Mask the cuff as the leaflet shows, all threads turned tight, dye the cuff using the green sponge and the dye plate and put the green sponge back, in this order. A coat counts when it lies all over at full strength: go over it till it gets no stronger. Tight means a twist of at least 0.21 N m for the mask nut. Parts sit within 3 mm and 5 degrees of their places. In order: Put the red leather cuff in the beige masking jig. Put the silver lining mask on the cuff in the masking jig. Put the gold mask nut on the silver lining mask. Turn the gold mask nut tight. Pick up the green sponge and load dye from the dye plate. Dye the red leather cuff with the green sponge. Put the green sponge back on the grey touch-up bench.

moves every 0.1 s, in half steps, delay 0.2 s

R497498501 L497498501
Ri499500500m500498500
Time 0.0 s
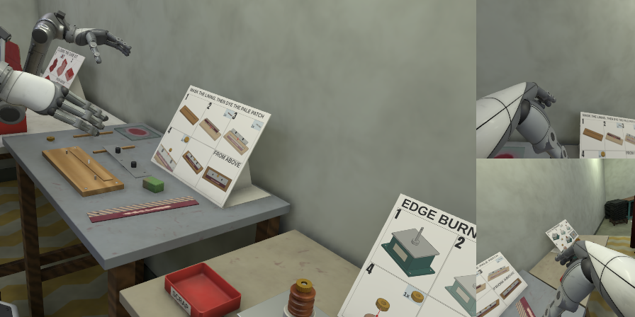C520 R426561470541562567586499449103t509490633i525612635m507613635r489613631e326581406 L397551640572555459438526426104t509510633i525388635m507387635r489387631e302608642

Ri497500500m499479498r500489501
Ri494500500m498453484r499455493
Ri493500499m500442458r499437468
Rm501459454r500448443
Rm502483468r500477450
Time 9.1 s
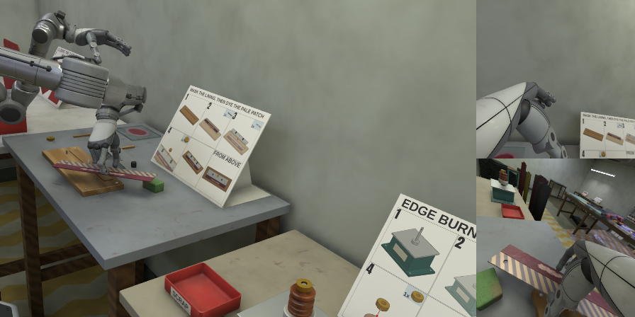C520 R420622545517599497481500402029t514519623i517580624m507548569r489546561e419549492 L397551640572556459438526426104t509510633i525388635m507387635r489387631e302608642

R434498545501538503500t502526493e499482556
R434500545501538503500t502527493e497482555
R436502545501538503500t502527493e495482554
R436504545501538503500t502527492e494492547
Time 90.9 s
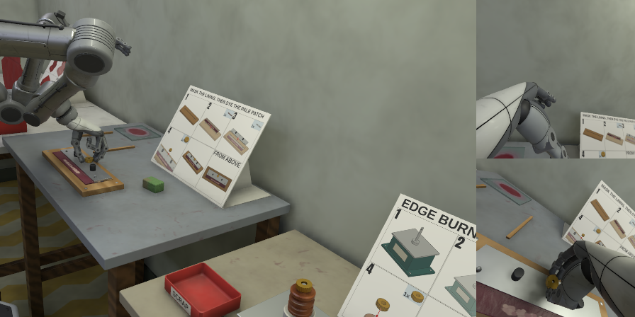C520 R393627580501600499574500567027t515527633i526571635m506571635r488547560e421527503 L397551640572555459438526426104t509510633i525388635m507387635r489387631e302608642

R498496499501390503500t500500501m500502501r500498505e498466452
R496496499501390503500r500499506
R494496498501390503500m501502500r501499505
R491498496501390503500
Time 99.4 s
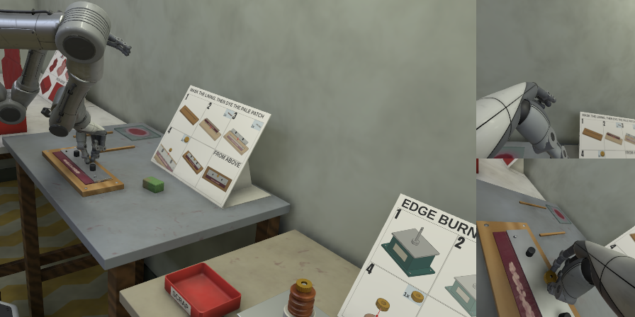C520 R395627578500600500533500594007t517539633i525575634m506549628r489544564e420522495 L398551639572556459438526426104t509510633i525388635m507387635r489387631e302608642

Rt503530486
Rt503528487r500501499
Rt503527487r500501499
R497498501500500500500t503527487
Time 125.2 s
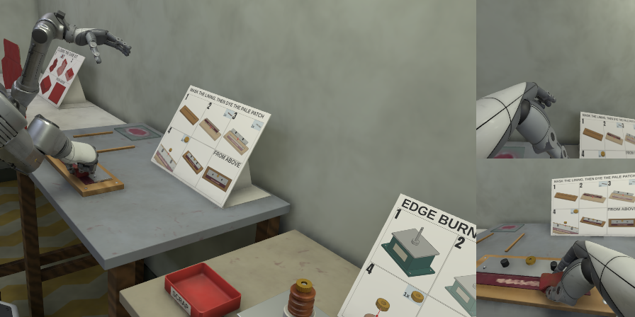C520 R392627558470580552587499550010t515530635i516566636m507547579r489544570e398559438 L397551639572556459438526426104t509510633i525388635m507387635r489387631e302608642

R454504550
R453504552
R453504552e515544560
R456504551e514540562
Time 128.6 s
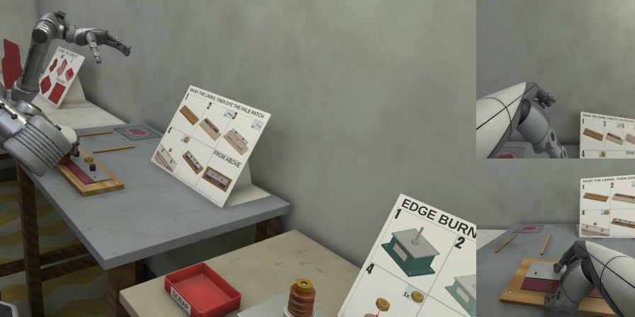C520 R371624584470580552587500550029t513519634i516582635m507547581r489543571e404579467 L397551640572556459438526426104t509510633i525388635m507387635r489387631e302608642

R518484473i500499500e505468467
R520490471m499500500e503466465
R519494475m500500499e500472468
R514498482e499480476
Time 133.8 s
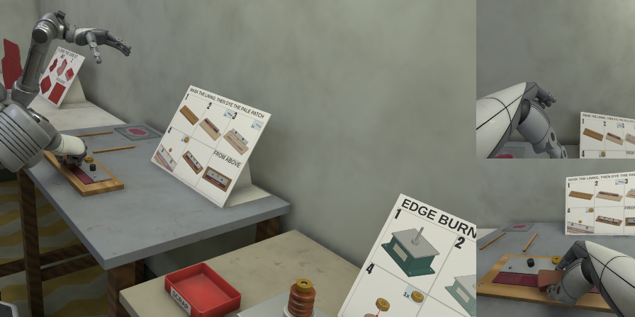C520 R381627569470580552587500550007t516534634i517567635m507547570r489545562e401570449 L397551640572556459438526426104t509510633i525388635m507387635r489387631e302608642

R476500533t501507498
R468498541t501507498e511530552
R463498543t501507498e511530558
R462500545t501507498e506534559
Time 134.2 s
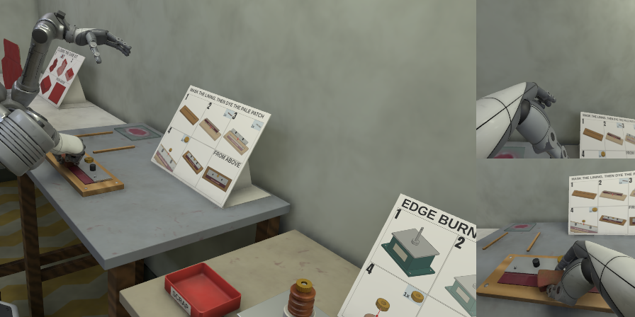C520 R378627575470580552587500550007t516534634i517567635m507548569r489546561e402575456 L397551640572556459438526426104t509510633i525388635m507387635r489387631e302608642

R464500541t501507498e501534556
R469498533t501507498e500528548
R478498523t501507498e500520537
R487498512t501507498e501510520
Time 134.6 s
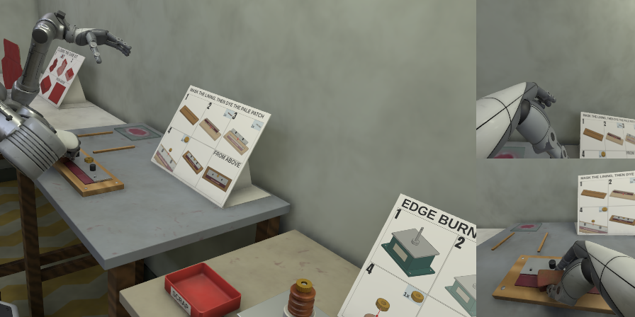C520 R370627583470580552587500550006t516534634i517567635m507548569r489546561e403582467 L397551640572556459438526426104t509510633i525388635m507387635r489387631e302608642

R497498503t501507498e500502506
R506498491t501507498e500492489
R514500482t501507498e503484477
R521500470t501507498e502476464
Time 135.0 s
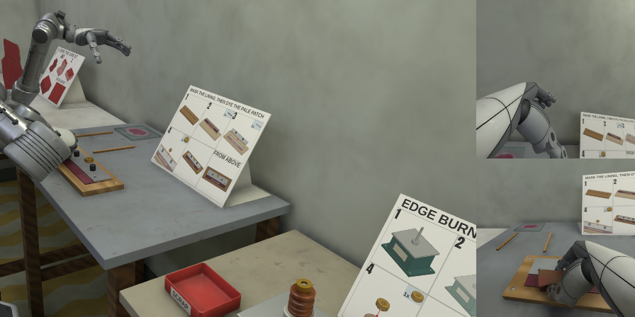C520 R369627586470580552587500550006t516534634i517567635m507548569r489546561e403583469 L397551640572556459438526426104t509510633i525388635m507387635r489387631e302608642

R528498462t501507498e500470452
R535498456t501507499e498462445
R536498454t501507499e495460444
R537500452t501507498e493458443
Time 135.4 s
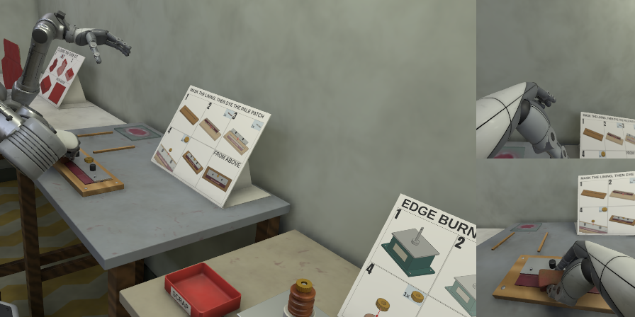C520 R374627579470580552587500550006t516534634i517567635m507548569r489546561e403577459 L397551640572556459438526426104t509510633i525388635m507387635r489387631e302608642

R537500452t501507498e491458447
R537498452t501507498i501494498e491458449
R537498452t501507498r500500501e487460452
R536498454t501507498i501493498e486460454
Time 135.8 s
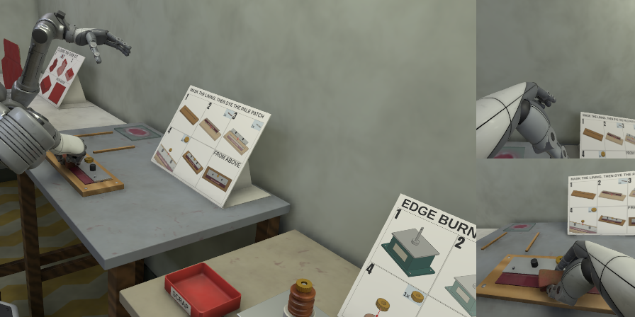C520 R382627570470580552587500550006t516534634i517567635m507548569r489546561e401568447 L397551640572556459438526426104t509510633i525388635m507387635r489387631e302608642

R536498454t501507498e485460457
R535498456t501507498e485464464
R532500459t501507498e486468466
R524500467t501507498r500500499e489474474
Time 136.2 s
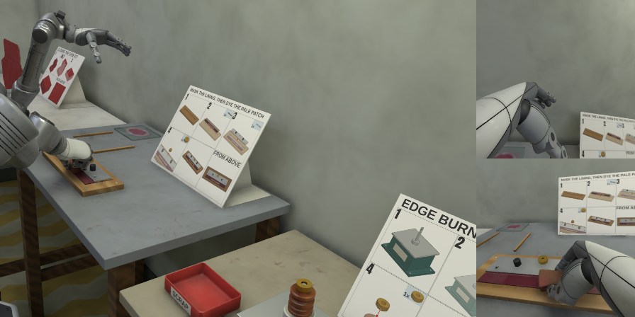C520 R390627560470580552587500550006t516534634i517567635m507548569r489546562e398560438 L397551640572556459438526426104t509510633i525388635m507387635r489387631e302608642

R519498475t501507498
R510498487t501507498
Rt501507498
Rt501507498
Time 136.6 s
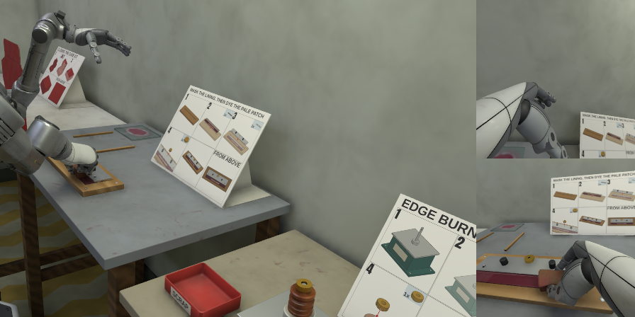C520 R395627554470580552587500550006t516534634i517567635m507548569r489546561e396556434 L397551640572556459438526426104t509510633i525388635m507387635r489387631e302608642

Rt501507499
Rt501507499
R494498504t501508498
R488500514t501508498
R479500526t501507498
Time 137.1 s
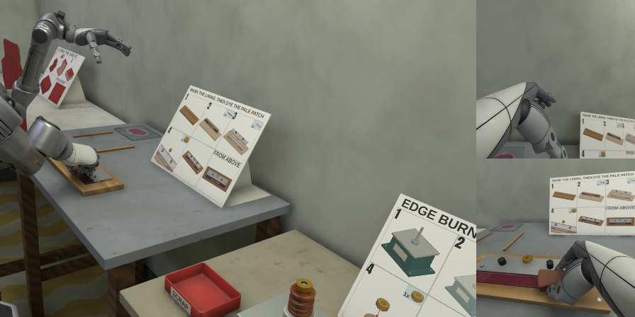C520 R395627554470580552587500550007t516534634i517567635m507548569r489546561e396556433 L397551640572556459438526426104t509510633i525388635m507387635r489387631e302608642

R471500536t501507498
R464500541t501507498
R460500546500502500500t501508498i501493498e520536547
R459498548t501507498
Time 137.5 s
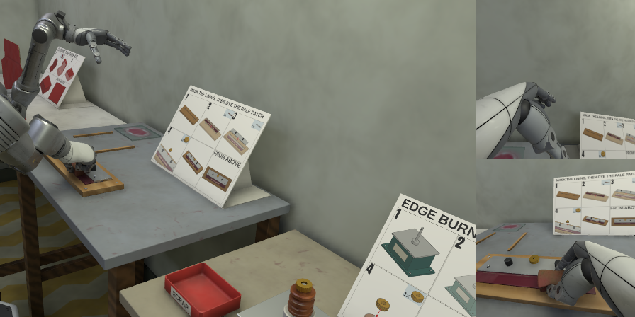C520 R391628559470580552587500550006t516534634i517566635m507548569r489546561e397559437 L397551640572556459438526426104t509510633i525388635m507387635r489387631e302608642

R459498548t501507498
R457500547t501507498
R459500548t501508498
R460498546t501507499i501494499e513538559
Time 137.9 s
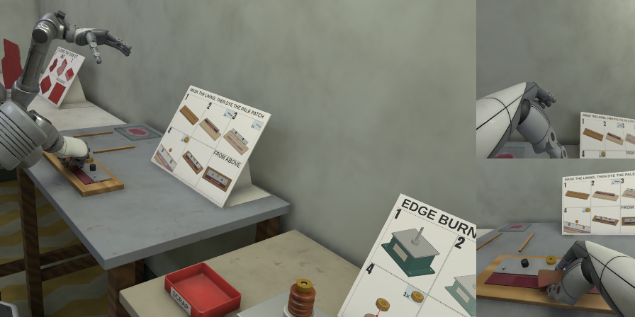C520 R383627568470580553587500549006t516534634i517566635m507548569r489546561e400567446 L397551640572556459438526426104t509510633i525388635m507387635r489387631e302608642

R459498548e514536562
R460498546t501507498e509536562
R460500544e505536558
R465500540t500506499i500495499m500500501r500500501
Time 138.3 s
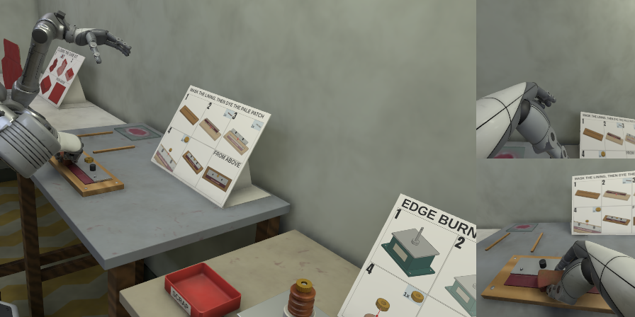C520 R374627579470580553587500549006t516534634i517566635m507548569r489546561e403578461 L397551640572556459438526426104t509510633i525388635m507387635r489387631e302608642

R472500532t500505499i500496499m500500502r500499502
R481500520m500500503r500499503
hold
R501500498m500500502r500500502
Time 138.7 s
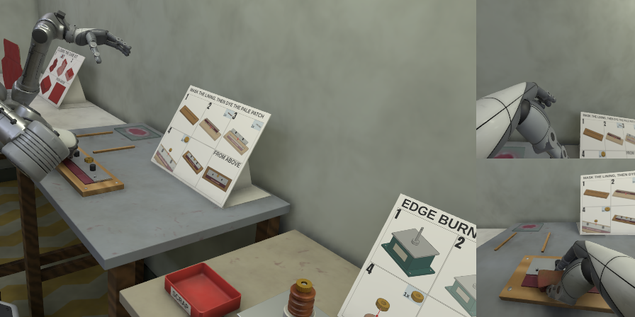C520 R369627586470580552587500549007t516533634i517567635m507548571r489545563e403583469 L397551640572556459438526426104t509510633i525388635m507387635r489387631e302608642

R510500487
R518500477
R526500467m500500501e504468458
R532500459e503460450
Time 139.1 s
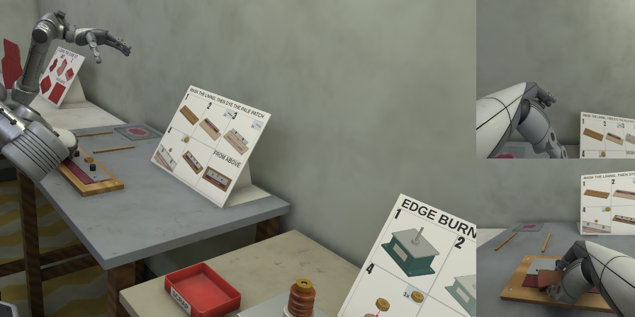C520 R370627584470580552587500549007t516533635i517567635m507548572r489545565e402582466 L397551640572555459438526426104t509510633i525388635m507387635r489387631e302608642

R537500452e499458444
R539500451
R539500451
R539500451
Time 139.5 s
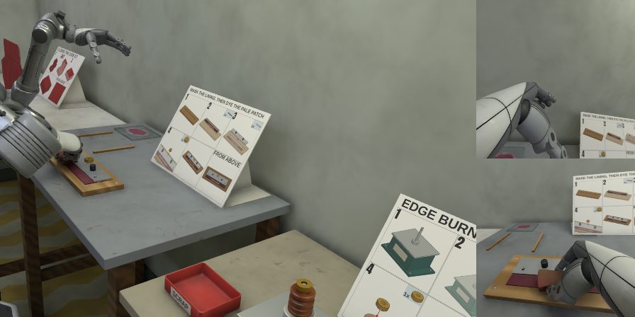C520 R378627575470580553587500549007t516533635i517567635m507548573r489545565e402574455 L397551640572556459438526426104t509510633i525388635m507387635r489387631e302608642

R539500451
R539500451e490454451
R539500451e489454457
R538500453e487458458
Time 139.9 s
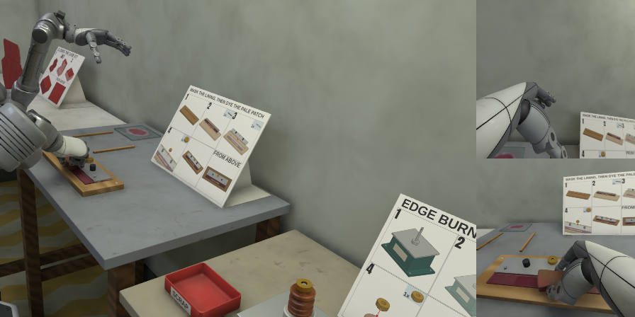C520 R385627565470580552587500549007t516533635i517566635m507548573r489545565e400566444 L397551640572556459438526426104t509510633i525388635m507387635r489387631e302608642

R536500454e485462462
R532500459
R526500467
R521494474
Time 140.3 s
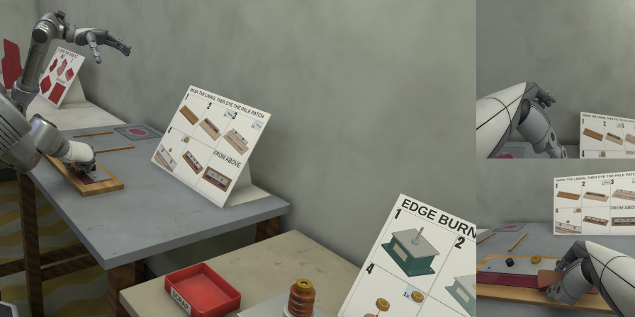C520 R393627556470580552587500549007t516533635i517566635m507548573r489545565e397558436 L397551640572556459438526426104t509510633i525388635m507387635r489387631e302608642

R521486474
R525474469
R530460463
R532452459
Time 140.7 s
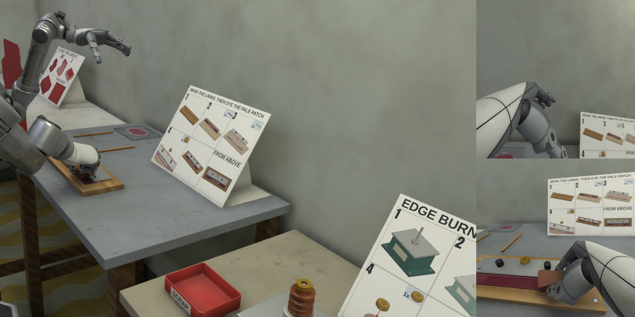C520 R398625551470580552587500549008t516533635i517568636m507548573r489545565e394552431 L398551640572556459438526426104t509510633i525388635m507387635r489387631e302608642

R530454463
R523464470
R517476479
R510484487
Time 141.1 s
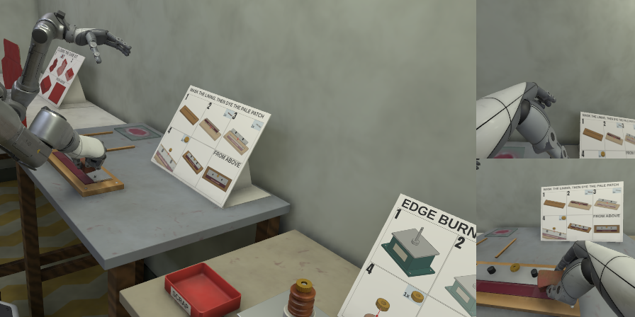C520 R405617543470580552587500549008t516533635i517568636m507548573r489545565e391540425 L397551640572556459438526426104t509510633i525388635m507387635r489387631e302608642

Rr500499501
R499494497
hold
hold
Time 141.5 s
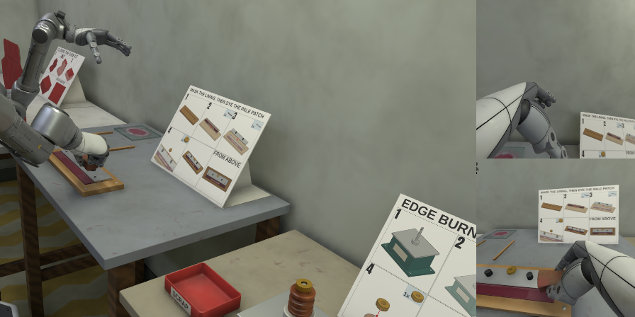C520 R406615541470580552587500549008t516533635i517568636m507548573r489544565e390537424 L397551640572556459438526426104t509510633i525388635m507387635r489387631e302608642

hold
R521506506501498498500
R547512512501496498500
R577516518500494500500
R596518524502494501500
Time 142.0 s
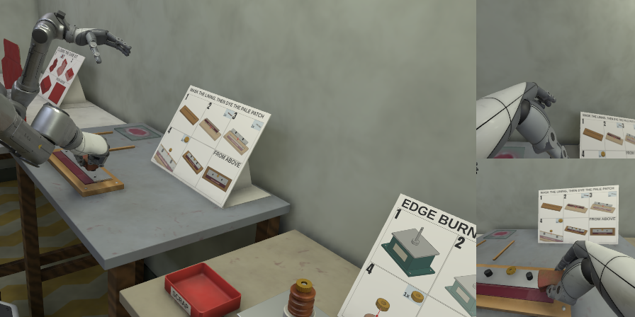C520 R409616542470580552587500550008t516533635i517568636m507548573r489544566e391539425 L397551640572556459438526426104t509510633i525388635m507387635r489387631e302608642

R606518526502494501500
R604520525500494500500
R603522522501494498500
R599528523501494498500
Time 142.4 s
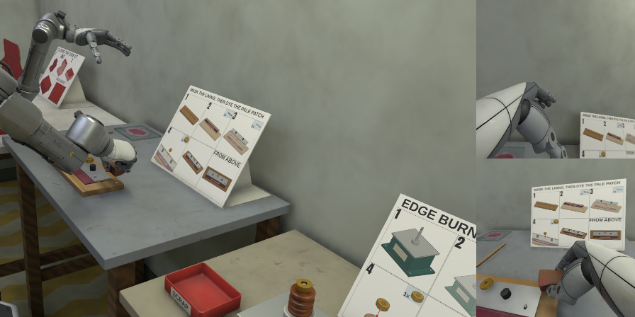C520 R429620547466579551584500555008t516533635i517568636m507548573r489544566e399541435 L398551640572556459438526426104t509510633i525388635m507387635r489387631e302608642

R583532518501494498500
R560532516499496497500r500501499e525536549
R536528508499498497500
R516522502
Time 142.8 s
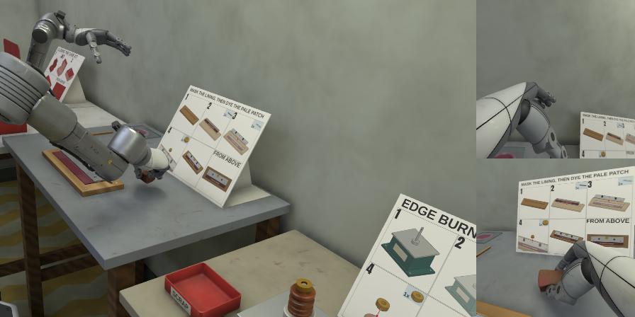C520 R448626551463578550581500559008t516533635i517568636m507548573r489544566e406547446 L398551640572556459438526426104t509510633i525388635m507387635r489387631e302608642

R504516501
R499514502
R497510501
hold
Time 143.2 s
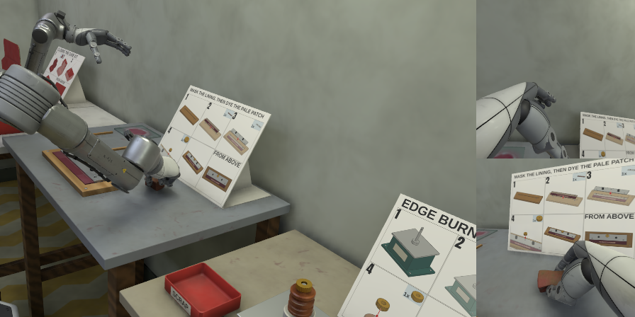C520 R452631552464579550580500560008t516533635i517568636m507548573r489545565e407551448 L397551640572556459438526426104t509510633i525388635m507387635r489387631e302608642

R498500499r500500501
hold
R496498500
hold
hold
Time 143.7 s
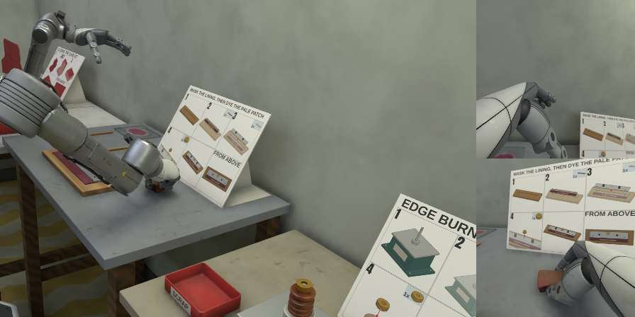C520 R452633552464579550580499559008t516533635i517568636m507548573r489545566e407552448 L397551640572556459438526426104t509510633i525388635m507387635r489387631e302608642

Rt500501499i500500499m500500502r500499501
Rt498491500i499510500m500499504r500499504
Rt498485500i500515500m500499505r500499505
R497496501t498487500i500514500r500499504
Rt499491499m499500502
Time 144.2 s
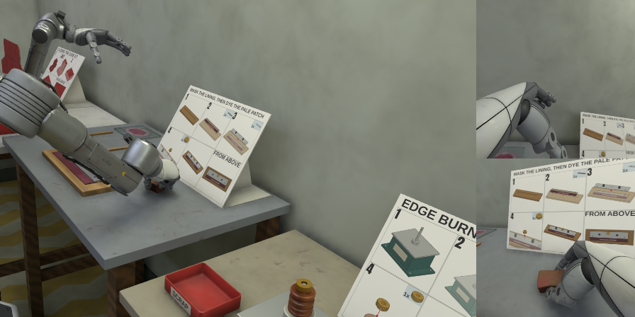C520 R452633552464579550580499559021t514524635i516577636m507547577r489544569e407552448 L397551640572556459438526426104t509510633i525388635m507387635r489387631e302608642

Rt500497500i500503500m499500502
R497496501
R497494501i500499500
R496492499
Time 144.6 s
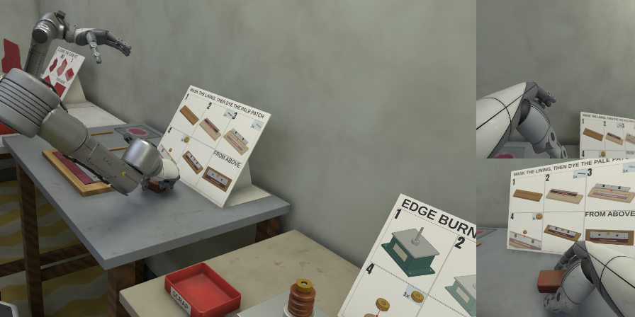C520 R452632552464579550580499559033t513516634i516586636m506547580r489543571e407552448 L397551640572556459438526426104t509510633i525388635m507387635r489387631e302608642

R496490499
R497482501
R498472499
R506454490
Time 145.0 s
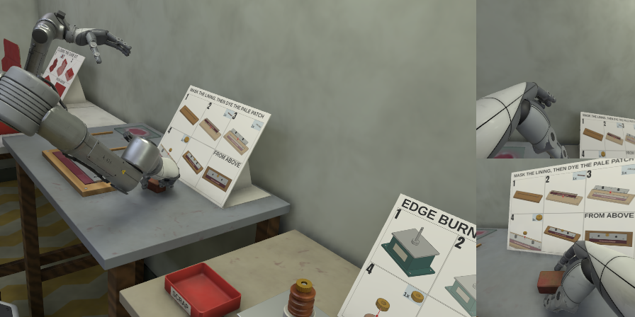C520 R452630552464579550581499559032t513517635i516585636m506547580r489543571e407550448 L397551640572556459438526426104t509510633i525388635m507387635r489387631e302608642

R516438476
R518430471
R519430469
R517440474499498502500
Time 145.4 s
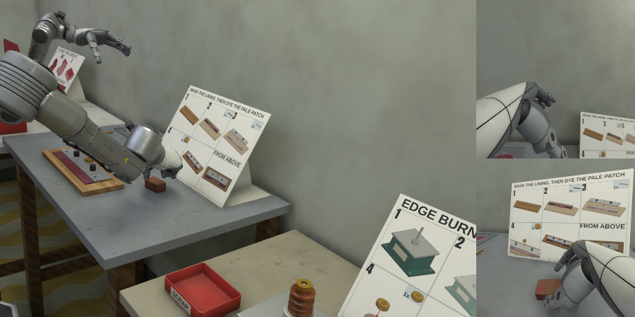C520 R455620548464579550581499559032t513517635i516585636m506547580r489543571e407540445 L397551640572556459438526426104t509510633i525388635m507387635r489387631e302608642

R515452480
R510468487
R504480491500500500500
R499488497
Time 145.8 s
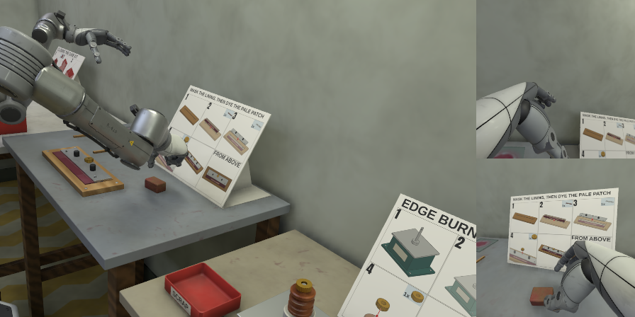C520 R458610543463579549580500560032t513517635i516585636m506547580r489543571e406532444 L397551640572556459438526426104t509510633i525388635m507387635r489387631e302608642

hold
hold
hold
hold
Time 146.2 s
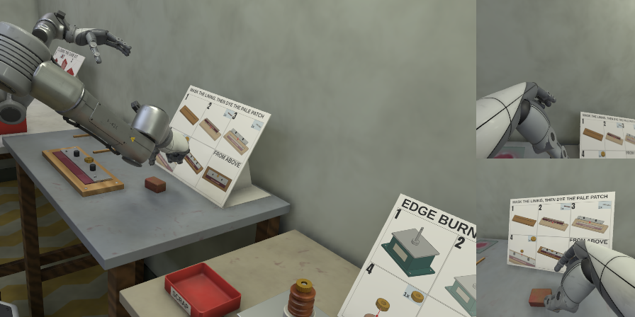C520 R459609543463579549580500560032t513517635i516585636m506547580r489543571e406531443 L397551640572556459438526426104t509510633i525388635m507387635r489387631e302608642

hold
hold
hold
hold
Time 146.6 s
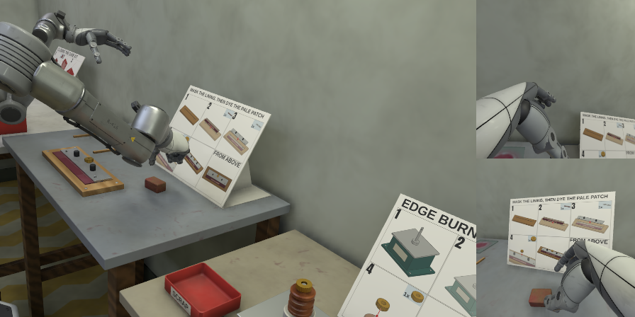C520 R459609543463579549580500560032t513517635i516585636m506547580r489543571e406531443 L397551640572556459438526426104t509510633i525388635m507387635r489387631e302608642

hold
hold
hold
hold
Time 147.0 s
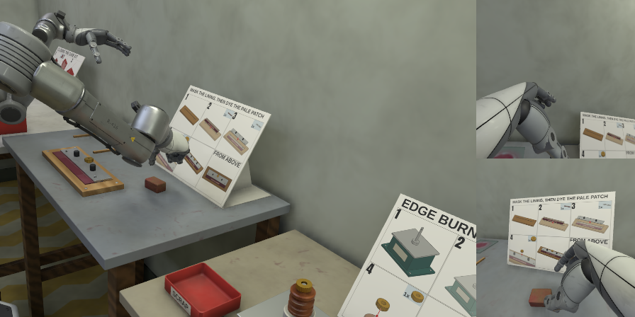C520 R459609543463579549580500560032t513517635i516585636m506547580r489543571e406531443 L397551640572556459438526426104t509510633i525388635m507387635r489387631e302608642

done
